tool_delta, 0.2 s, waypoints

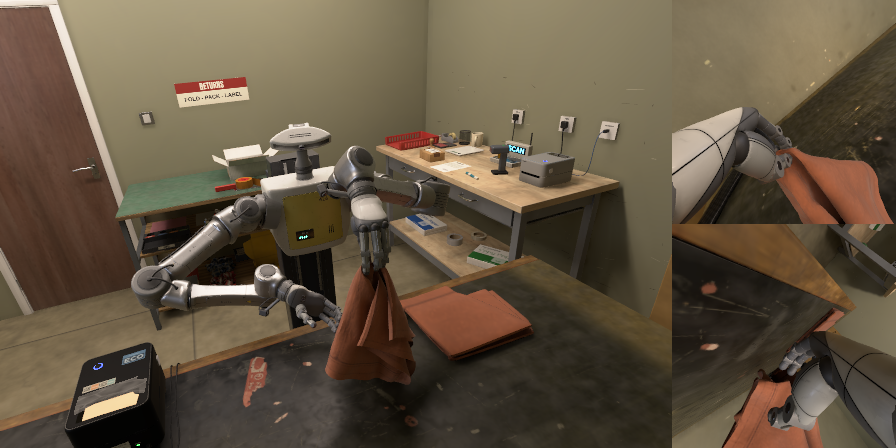R -83 669 795, 45 0 -89, 78 48 39, 59, tips 12 13 134, 25 88 135, 6 89 135, -11 89 131. L 40 414 680, 5 97 -26, -18 26 95, 0, tips 19 -54 130, 28 -66 137, 5 -60 135, -11 -55 132. Base. Camera 768, -3 42 91, 100 8 0

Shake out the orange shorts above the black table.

R505506512501500491501t500501500i500499500m500500500r500499500 L500500499500500500500t503473483i492531486m500513493r500500500 B500500500
